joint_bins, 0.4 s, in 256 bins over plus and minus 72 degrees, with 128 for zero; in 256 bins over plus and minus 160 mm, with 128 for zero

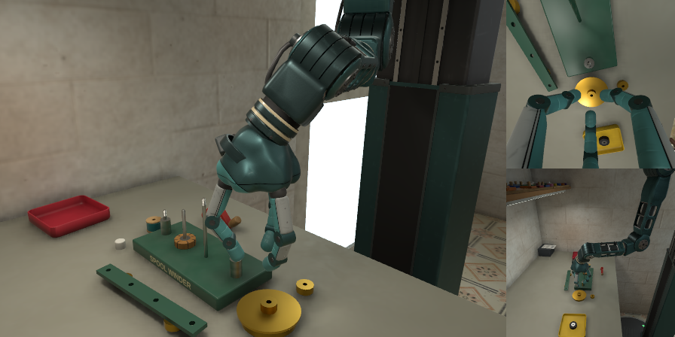R joints -33 0 92 -36 -75 -112, 392 127 92, 0 1 -100, -86 51 0, 35, tips 0 -26 152, 22 13 152, -22 13 152. Torso joints 834. Base. Camera 628 484 340, -51 -80 -31, -84 54 0

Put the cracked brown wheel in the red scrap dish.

156 127 146 130 115 118 79 128 128 128 128 128 128 128 128 128 128 128 128 128
